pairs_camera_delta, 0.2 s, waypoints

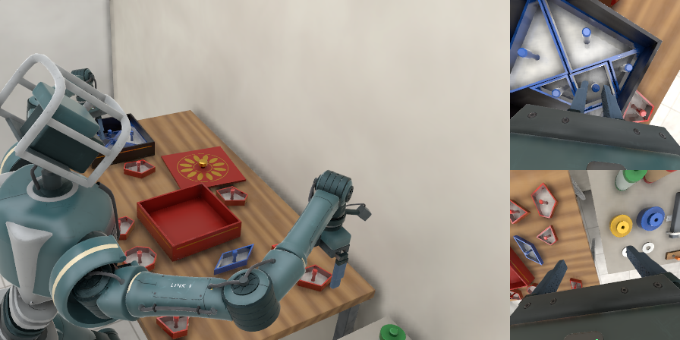R 140 209 1281, -9 83 55, 53 51 -68, 110. L -547 -112 2011, 16 94 32, -70 33 -63, 26. Base. Camera 1103, 9 -83 -55

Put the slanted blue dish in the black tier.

R: position x=+0 y=+0 z=+0 | L: position x=+1 y=-6 z=-4 | base forward=+0 left=+0 turn_left=+0.0
